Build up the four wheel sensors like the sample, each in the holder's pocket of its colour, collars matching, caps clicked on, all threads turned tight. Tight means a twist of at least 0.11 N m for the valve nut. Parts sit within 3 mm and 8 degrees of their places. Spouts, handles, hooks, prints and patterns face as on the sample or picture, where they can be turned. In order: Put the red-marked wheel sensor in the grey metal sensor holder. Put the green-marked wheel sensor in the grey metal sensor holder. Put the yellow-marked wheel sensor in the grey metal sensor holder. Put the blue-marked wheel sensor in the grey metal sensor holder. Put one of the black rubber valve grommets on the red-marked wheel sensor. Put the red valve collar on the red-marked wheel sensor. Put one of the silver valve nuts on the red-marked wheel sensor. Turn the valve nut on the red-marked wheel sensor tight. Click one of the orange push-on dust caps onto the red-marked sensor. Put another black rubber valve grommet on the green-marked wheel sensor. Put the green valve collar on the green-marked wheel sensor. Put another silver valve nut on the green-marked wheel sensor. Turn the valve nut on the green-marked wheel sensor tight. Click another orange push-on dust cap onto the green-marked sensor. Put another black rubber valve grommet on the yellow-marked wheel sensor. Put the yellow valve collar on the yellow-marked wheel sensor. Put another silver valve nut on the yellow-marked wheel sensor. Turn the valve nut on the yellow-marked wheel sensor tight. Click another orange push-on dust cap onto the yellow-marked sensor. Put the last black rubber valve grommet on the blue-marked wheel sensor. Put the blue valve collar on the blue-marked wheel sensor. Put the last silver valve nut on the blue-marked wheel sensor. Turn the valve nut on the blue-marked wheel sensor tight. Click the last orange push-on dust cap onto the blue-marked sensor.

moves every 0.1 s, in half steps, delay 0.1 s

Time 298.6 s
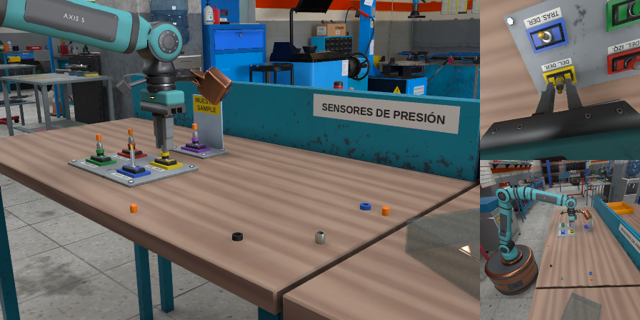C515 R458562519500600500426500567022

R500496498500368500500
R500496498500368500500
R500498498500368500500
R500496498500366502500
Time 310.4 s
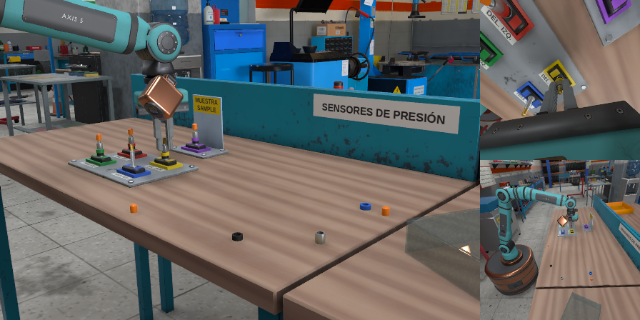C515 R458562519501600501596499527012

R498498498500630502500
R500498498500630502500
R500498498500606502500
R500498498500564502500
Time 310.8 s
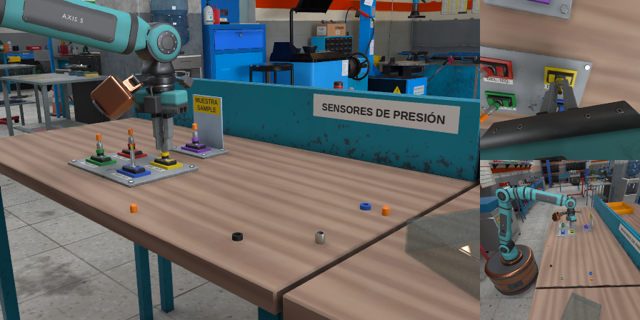C515 R458562519500600500587500450012

hold
hold
hold
hold
R498498498500500500510
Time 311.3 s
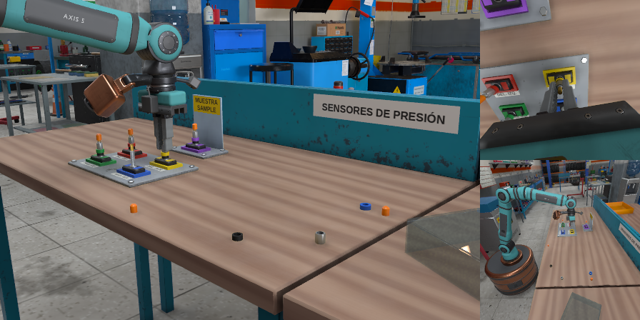C515 R458562519500600500576500435012

R498498498500500500509
hold
hold
R500498498502476500500
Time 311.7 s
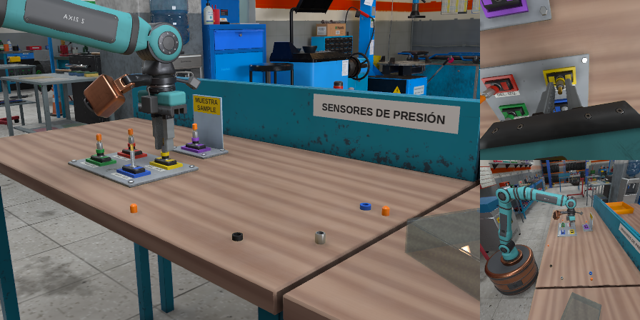C515 R458563519500600500576500435021

R500498498502434500500
R499496496500394500500
R499496496500374500500
R500496498500370498500
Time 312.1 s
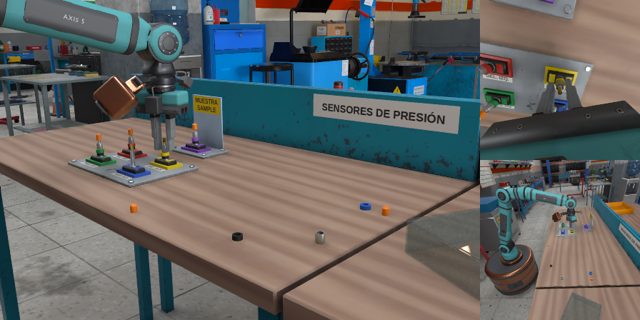C515 R458563519499600500596501472021

R500498498500370498500
R498496498500370498500
R498496498500370500500
R500496498500370500500
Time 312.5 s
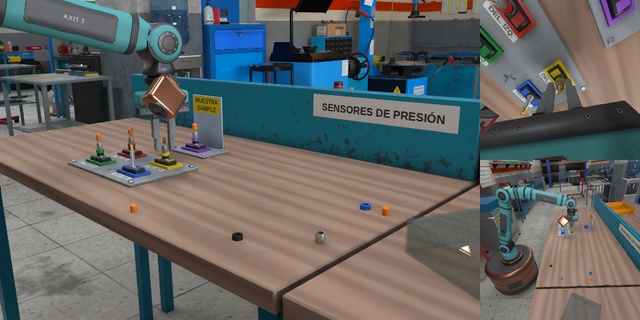C515 R458563519500600500587500550021

R500498498500370500500
R500498498502370500500
R498498498502368500500
R500496498502368500500
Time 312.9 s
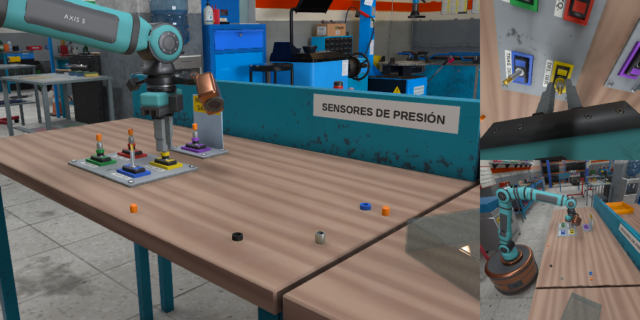C515 R458563519499600500524501597021

R500496498502370498500
R500496498502370500500
R497496496502370500500
R497496496500370500500
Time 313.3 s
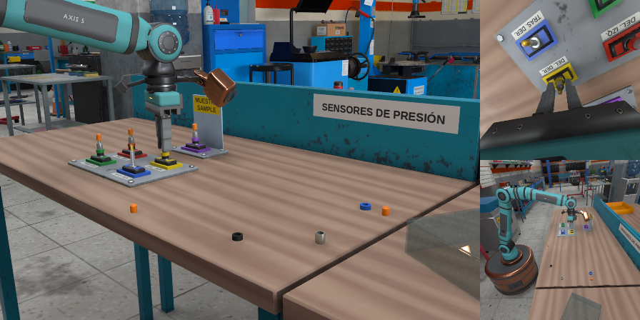C515 R458562519500600500446500584021

R499498496500370500500
R500498498500370500500
R500498498502370500500
R500496498502370502500
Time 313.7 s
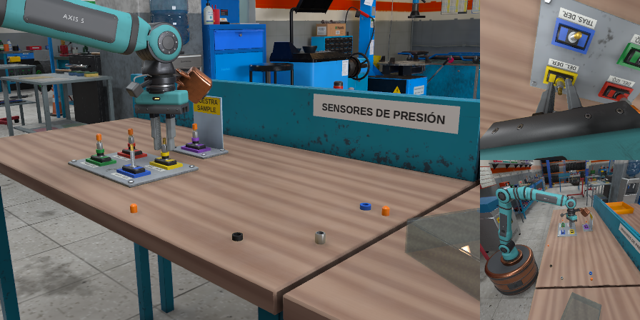C515 R458563519500600499402500520021

R500496498500370502500
R500496498500370500500
R498498498500370500500
R498496498500370500500
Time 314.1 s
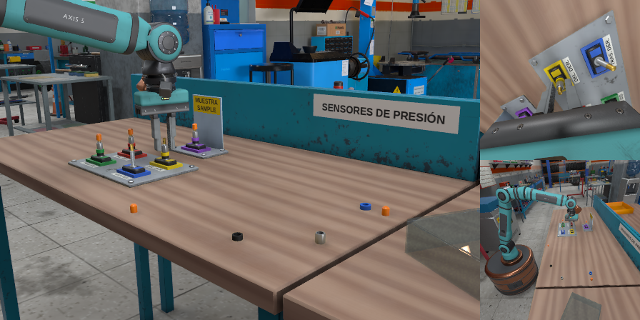C515 R458562519500600500418500443021

R500496498500368500500
R500498498500392500500
R499498496500436502500
hold
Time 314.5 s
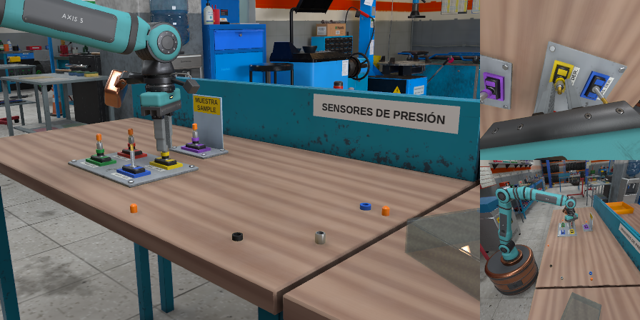C515 R458562519501600500472501404021

hold
hold
hold
R500496498500500500479
hold
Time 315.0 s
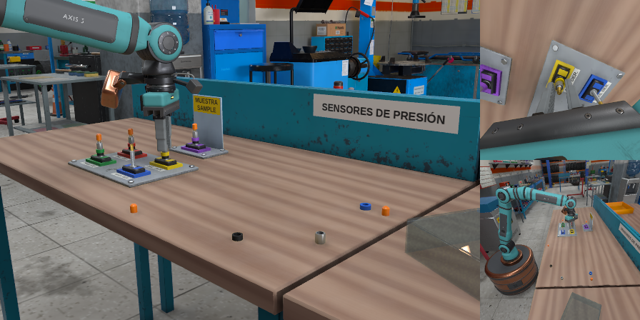C515 R458562519500600500482500402021

hold
hold
R498496498500524498500
R498498498500568498500
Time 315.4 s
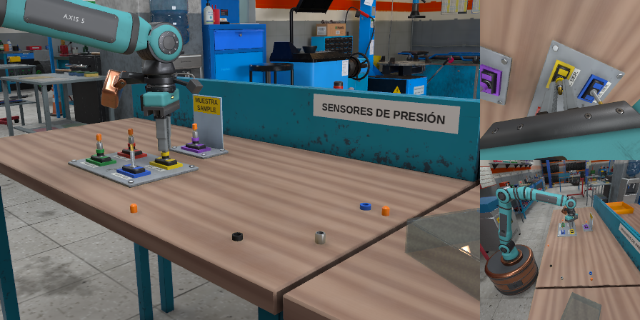C515 R458562519499600500482500402012

R498498498500606500500
R500498498500626500500
R500498498500630500500
R500498498500630500500
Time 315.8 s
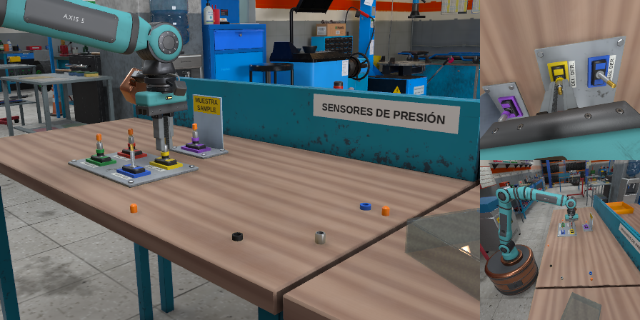C515 R458562519499600500427499431012

R499498496500630498500
R499498496500632498500
R499498496500632498500
R497498496500632498500
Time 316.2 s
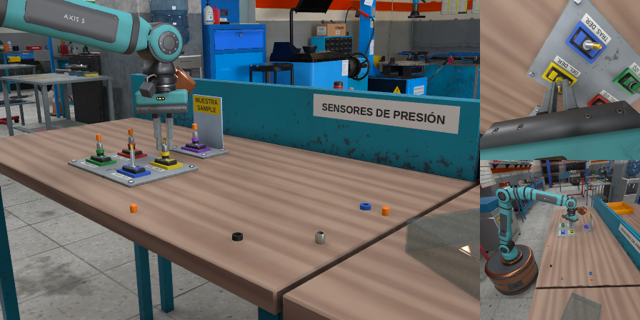C515 R458562519500600500400500505012

R497498496500630500500
R497498496498630500500
R497498496498632500500
R497498496498632500500
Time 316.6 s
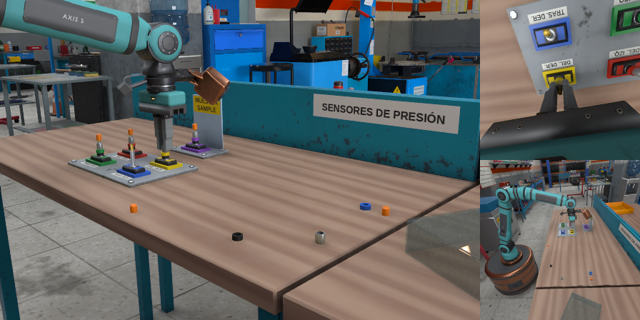C515 R458563519500600501427499568012

R497498496498632500500
R497498496498632502500
R497498496498634502500
R497498496500634502500
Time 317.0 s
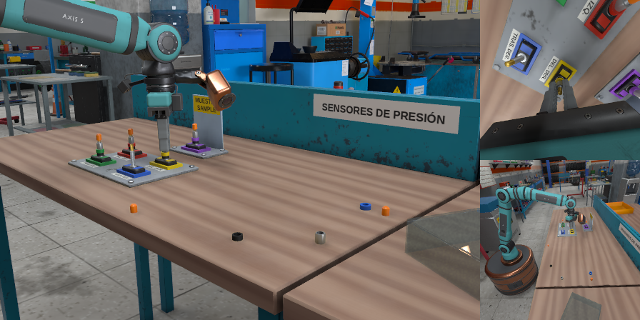C515 R458563519500600500509500600012

R497498496500634502500
R497498496500634502500
R498498498500628502500
R498498498498618502500
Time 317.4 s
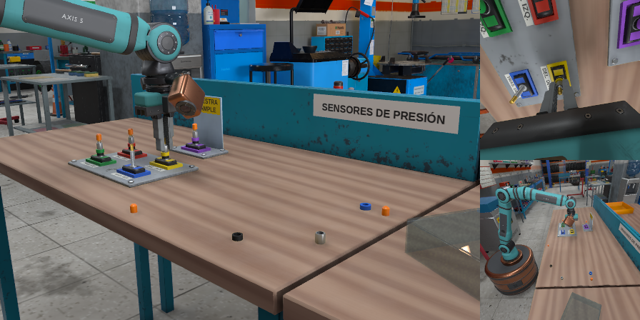C515 R458563519501600501578499563012

R498498498498602502500
R500498498500584502500
R500498498500570500500
R497498496500560500500
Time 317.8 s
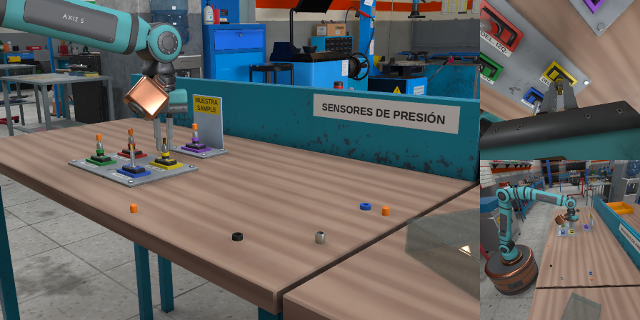C515 R458563519500600500599500515013

R497498496500546502500
hold
R497498496500512502500
hold
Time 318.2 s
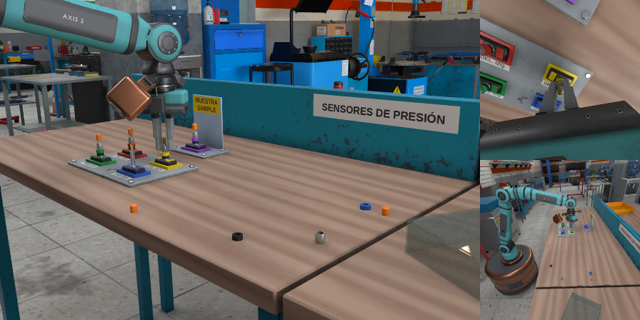C515 R458563519500600500599500487014

hold
hold
R498498498500502500513
hold
hold
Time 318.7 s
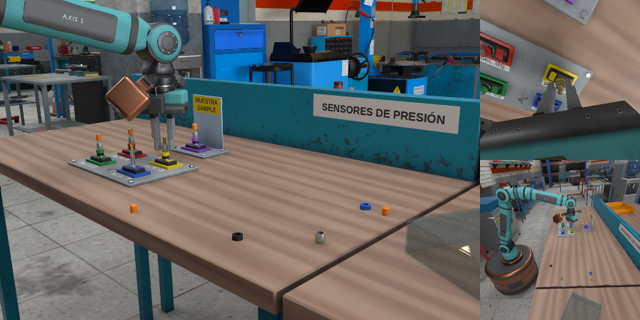C515 R458563519500600500599500486027

R500498498
R500492498
R500480498
R498464490500498500500
R497450476500496500500
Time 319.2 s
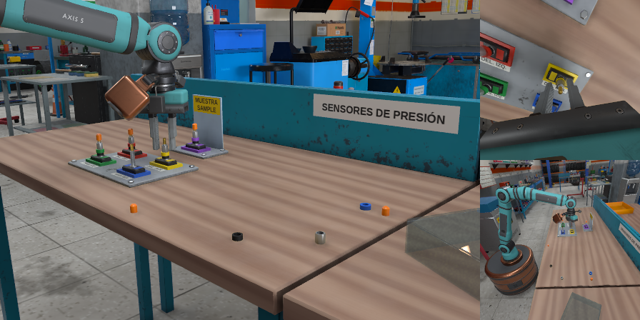C515 R458562519500600500599500485027

R495452448500492500500
R494468413500488500500
R492490385500484500500
R491504371500482500500
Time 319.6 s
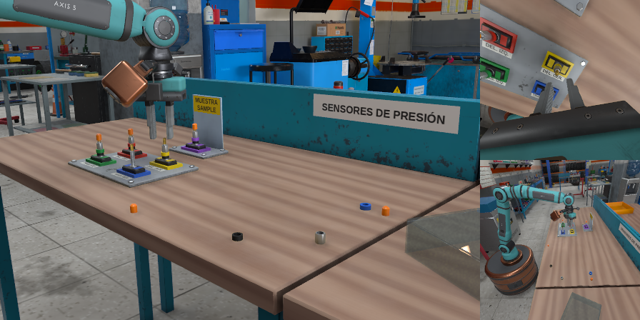C515 R458555514500600500599500488027

R491514367500480500500
R490516365500480500500
R490518365500480500500
R488518366498482500500
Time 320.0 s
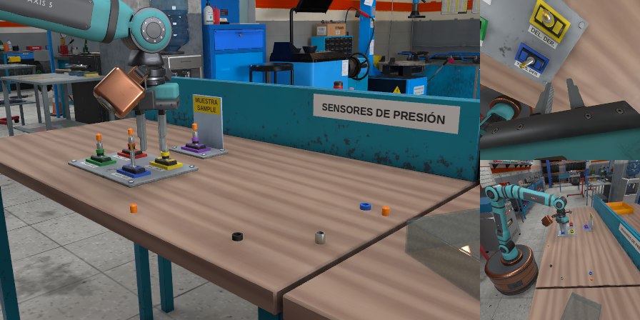C515 R457557489500600501600500501027

R489516368498482498500
R490516373498482498500
R491516388498484500500
R493516406498486500500
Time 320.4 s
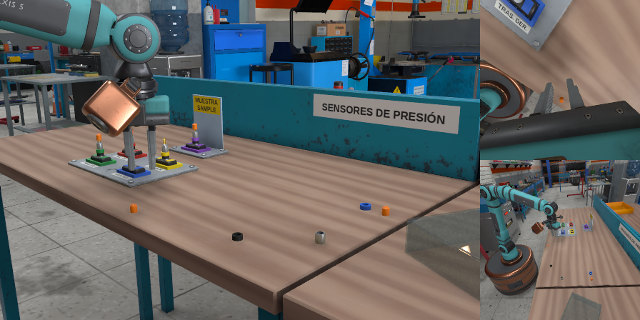C515 R456560468500600501599500512027

R495516427498490500500
R495518448500492498500
R497516466
R496514482
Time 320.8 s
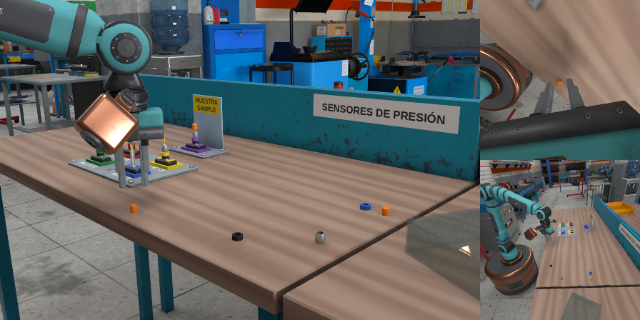C515 R455563452499600500598500520027

R498510492
R498506498498500500500
hold
hold
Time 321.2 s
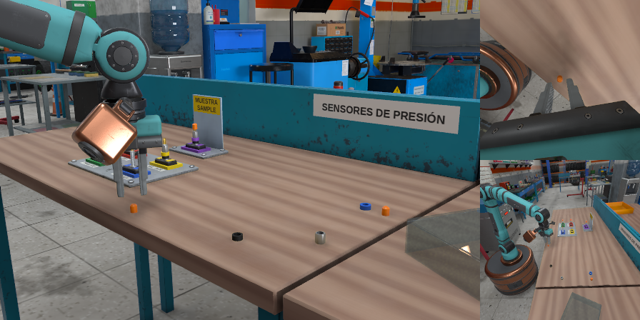C515 R455566449500600500598500521027

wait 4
R498498500
hold
hold
R498504502
R498512502
R498522502
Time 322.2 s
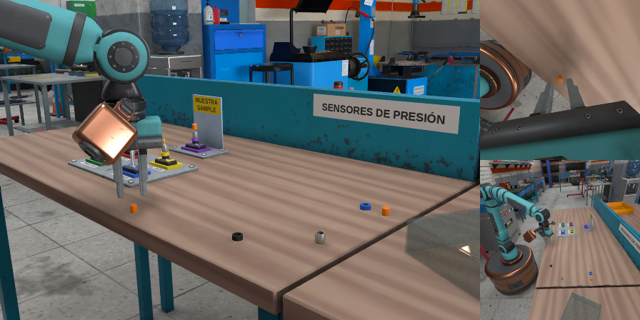C515 R455566449500600500598500521027

R498528500
R498526500
R498520500
R498510498
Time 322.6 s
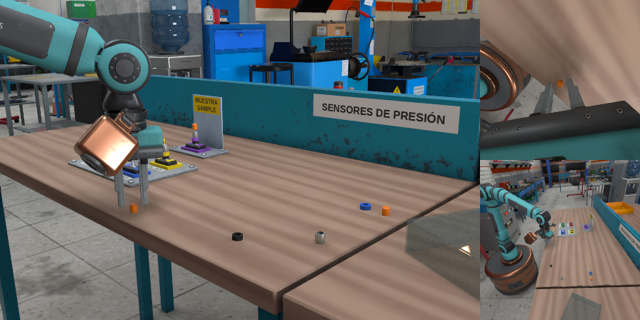C515 R455571450500600500598500521027

R498504498
hold
hold
R498498500500500500473
hold
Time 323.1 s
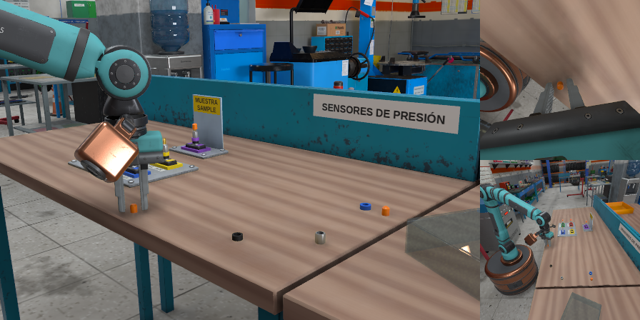C515 R454573450500600500598500521027

hold
hold
R500496500
R500486500
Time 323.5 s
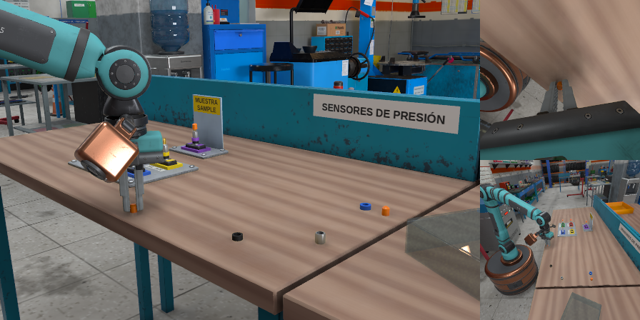C515 R454573450500600500598500521011

R499474506
R499458527500496500500
R501446553500492500500
R503446585500488500500
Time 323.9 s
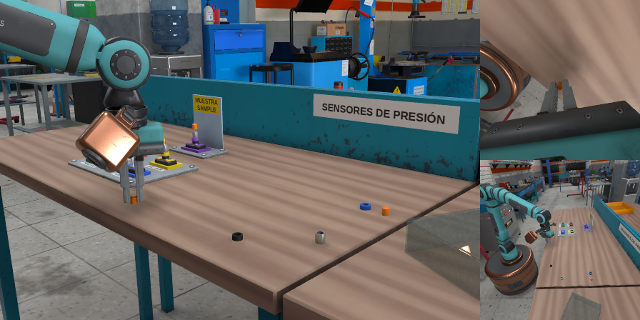C515 R455568452500600500597500522011

R504452609500484500500
R507460621502482500500
R508464625502482500500
R506466625502482500500
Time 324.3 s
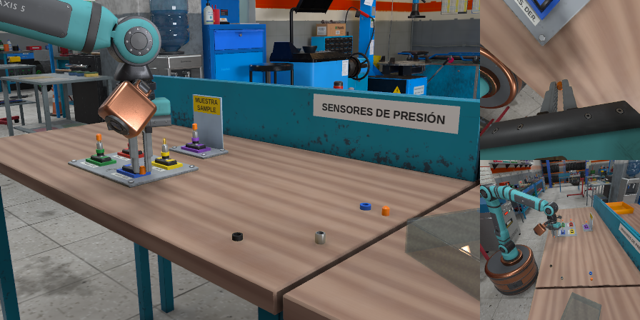C515 R456560471500600499595500532011

R506468627502482500500
R506468627502482500500
R508468625502482500500
R506468617502482500500
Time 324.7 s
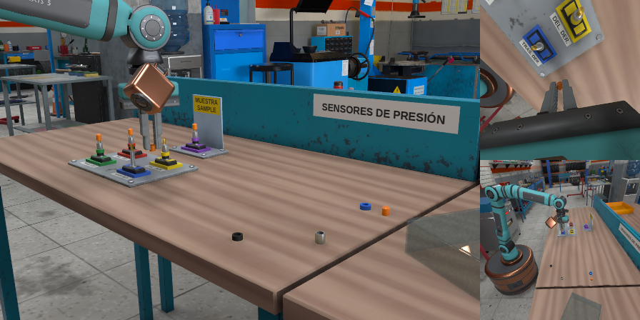C515 R457555494500600499591500542011

R504472609502484500500
R503478591502486500500
R503484575502488500500
R503494554
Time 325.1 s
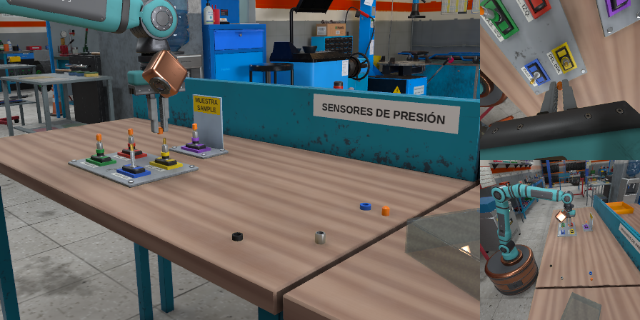C515 R458550512500600500586500551011

R502500538500494500500
R501508522
R500508510
R500506502
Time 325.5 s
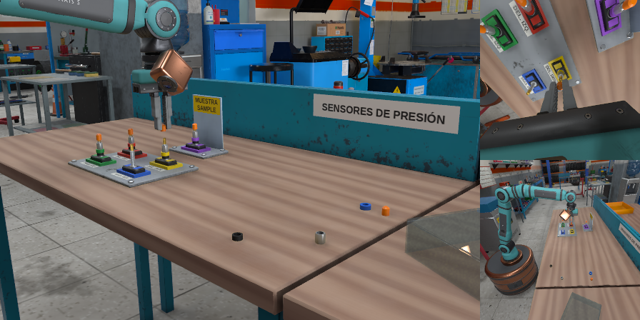C515 R458551519500600499585500553011

R500502498502500500500
hold
hold
hold
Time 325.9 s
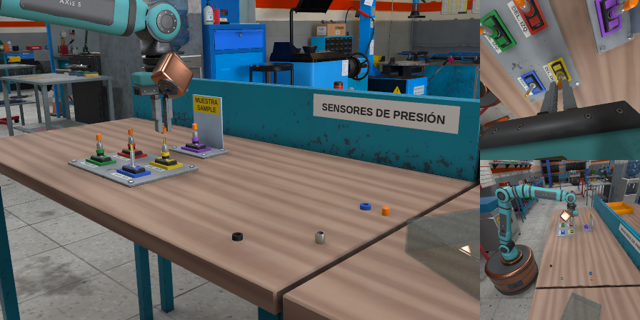C515 R458552520500600500584500554011

hold
hold
R499496496
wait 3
R500504498
R500512498
R500518498
R498520498
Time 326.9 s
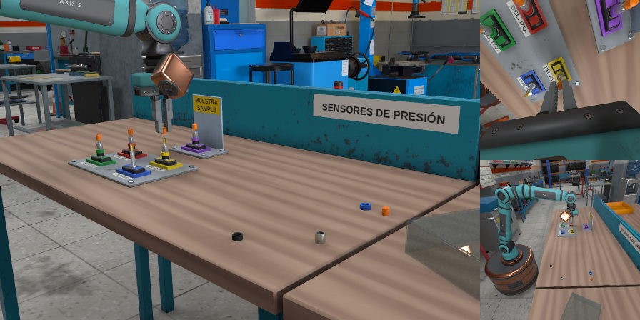C515 R458553519500600500584500554011

R498520498
R498520498
R500520498
R500520498
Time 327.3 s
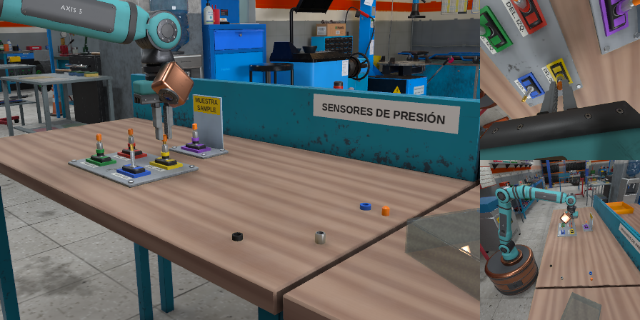C515 R458557520500600500584500554011

R500522498
R500526498
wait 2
R500514498
R500502498
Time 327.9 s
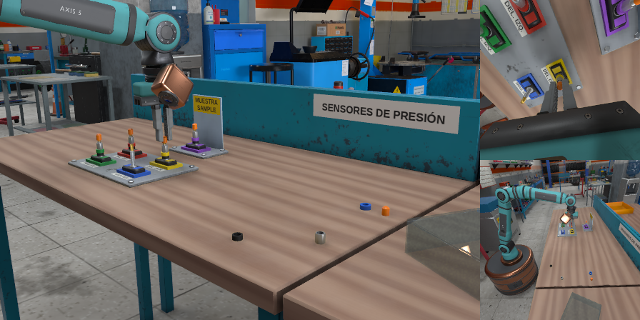C515 R458557520501600501584499554011

R500494498
R498490498
R497488496
R497488496
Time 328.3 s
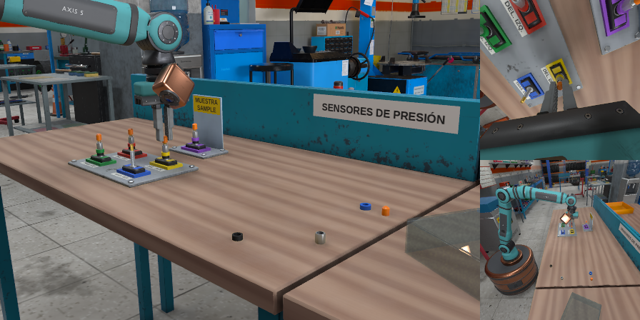C515 R458557520500600500584500554011

hold
hold
hold
R500500498
R500504498
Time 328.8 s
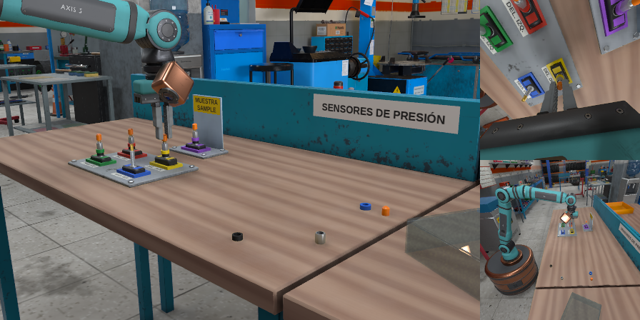C515 R458556520500600500584500554011

R498506498
R498506498
hold
hold
R500500498500500500517
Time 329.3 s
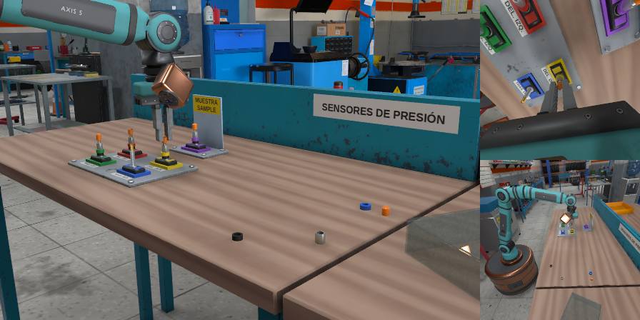C515 R458557520500600500584500554011

hold
hold
hold
hold
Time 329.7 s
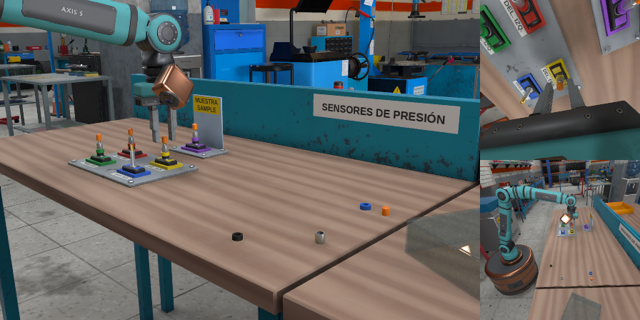C515 R458558520500600500584500554028

R498486498
R499472496
R501452494500498500500
R505440485500496500500
R514446458500494500500
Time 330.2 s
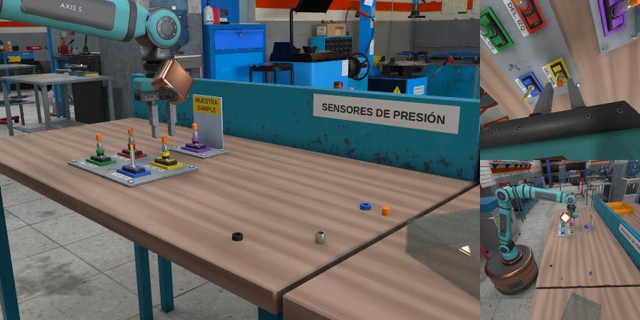C515 R458554519500600500584500554028

R526464427500490500500
R536488398500488502500
R543504385500488500500
R546514378500488500500
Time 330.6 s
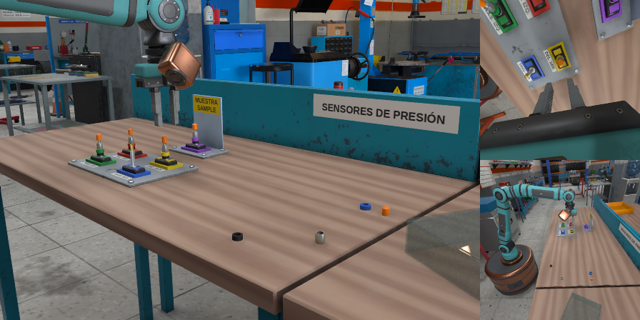C515 R461547512500600500582500557028

R546516376500486500500
R546518376500486500500
R548518378500486498500
R546518378500486498500
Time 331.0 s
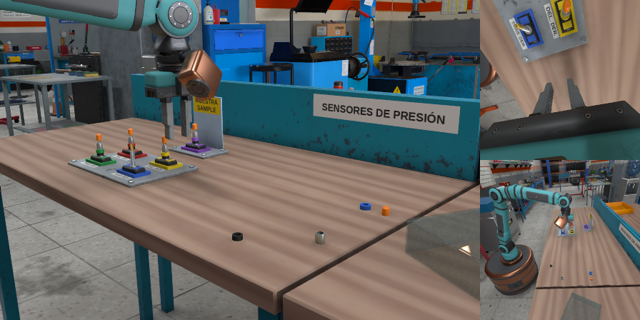C515 R471550488499600501576500565028

R546520378498486498500
R546520378498486500500
R546520378498486500500
R546520378500486498500
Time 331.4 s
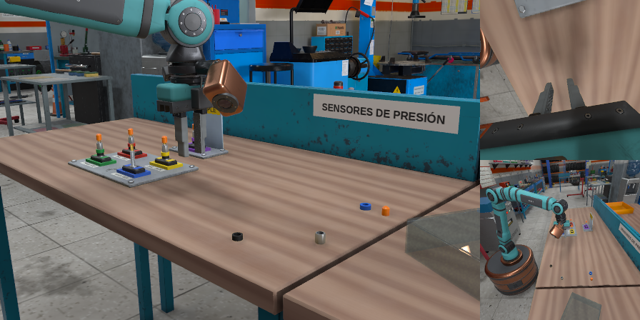C515 R480554466500600500570500571028

R546518378500488498500
R546518378500488498500
R544518380498488500500
R543518385498486500500
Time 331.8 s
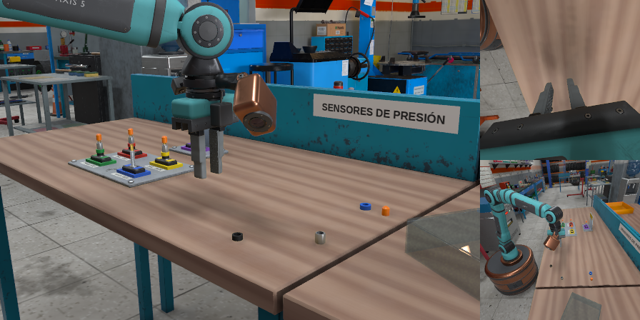C515 R489558445500600501564500577028

R539516394498488498500
R534516409500490498500
R526514427500492498500
R518516449
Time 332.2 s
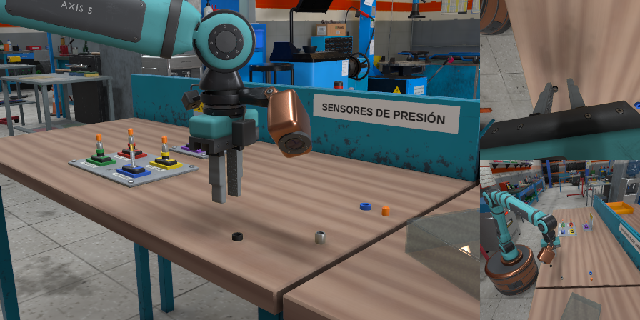C515 R497561426500600500558500581028

R511518467498496500500
R506516480
R502512489
R499506496500498498500
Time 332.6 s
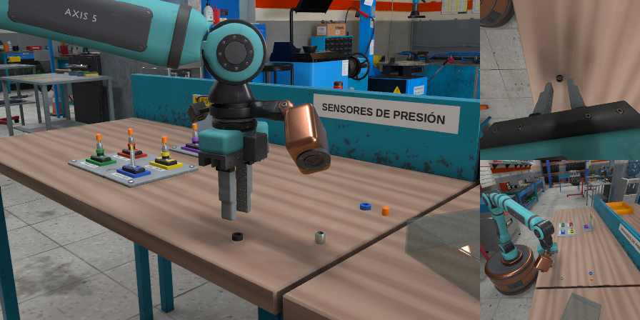C515 R500565418499600500556500583028

hold
hold
hold
R498498502
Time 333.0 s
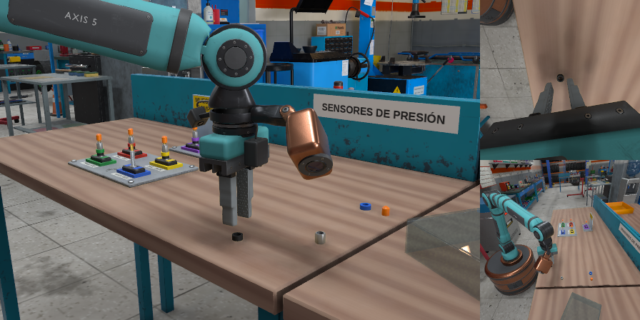C515 R500566417500600500555500583028

hold
R496498503
R497498505
hold
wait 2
